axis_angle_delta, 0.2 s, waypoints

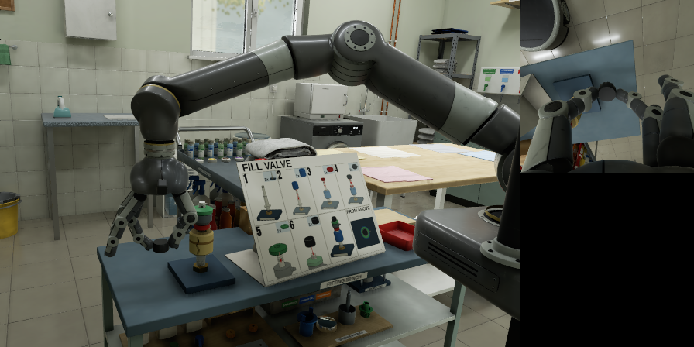R 337 636 917, 0 -1 -100, 8 100 -1, 28, tips 0 -27 176, 30 95 177, 0 24 178, -30 95 176. Camera -482 702 1259, 92 -31 -23, -31 -95 5

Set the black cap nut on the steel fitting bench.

position: -0.5 0.7 -5.0; rotation: 0.07 0.01 -1.00 9.9; gripper: 1.3; thumb: 0.0 1.1 -0.4; index: 0.0 0.0 0.0; middle: 0.0 -1.6 -0.6; ring: 0.0 0.0 0.0
